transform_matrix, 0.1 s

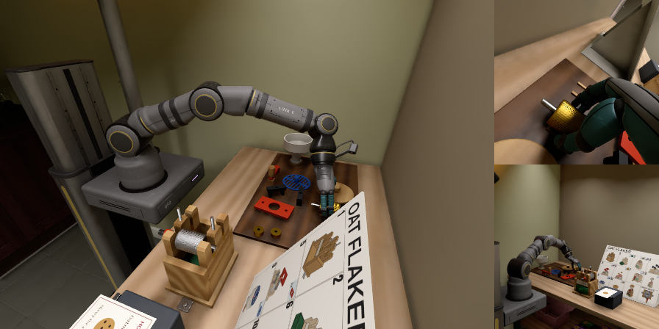R 638 54 34, 21 1 -98, 0 -100 0, 44, tips 13 10 105, 18 69 106, 3 65 106. Base. Camera 606 -464 453, -31 80 -51, 94 35 -2
matrix: 0.977 0.005 0.215 0.638 0.004 -1.000 0.005 0.054 0.215 -0.004 -0.977 0.034; gripper: 0.044; thumb: 0.013 0.010 0.105; index: 0.018 0.069 0.106; middle: 0.003 0.065 0.106
base: 0.000 0.000 0.000

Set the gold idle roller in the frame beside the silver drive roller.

matrix: 0.977 0.005 0.215 0.638 0.004 -1.000 0.005 0.054 0.215 -0.004 -0.977 0.032; gripper: 0.036; thumb: 0.013 0.014 0.105; index: 0.018 0.064 0.106; middle: 0.003 0.059 0.106
